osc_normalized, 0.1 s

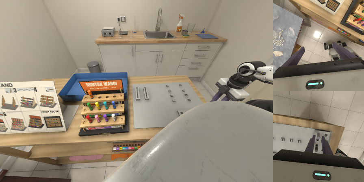R 114 -641 90, 0 0 -100, -84 55 0, 28. L 380 330 324, 0 0 -100, 0 -100 0, 128. Base. Head -37 45. Camera 135 -49 556, 56 -43 -71, -60 -80 0

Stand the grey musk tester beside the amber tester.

[0.000, 0.000, -0.045, 0.001, 0.001, -0.014, 0.57, 0.000, 0.000, 0.000, 0.000, 0.000, 0.000, -1.00, 0.000, 0.000, 0.000, 0.000, 0.000]
